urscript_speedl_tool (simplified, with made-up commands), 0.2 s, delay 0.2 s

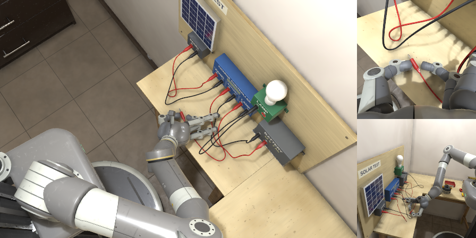R 16 1377 450, 27 62 73, 96 -16 -22, 20, tips 0 -23 158, 30 125 157, 0 21 160, -30 125 157. Base. Camera 1388, 0 95 30, 100 0 0

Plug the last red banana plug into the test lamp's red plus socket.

speedl(in_tool([0.003, -0.006, 0.005, 0.51, 0.12, -0.40]), a=5)
rq_move(245)
set_thumb([0.000, 0.011, 0.000])
set_index([0.000, 0.000, 0.000])
set_middle([0.000, -0.020, 0.000])
set_ring([0.000, 0.000, 0.000])
set_base([0.000, 0.000, 0.00])
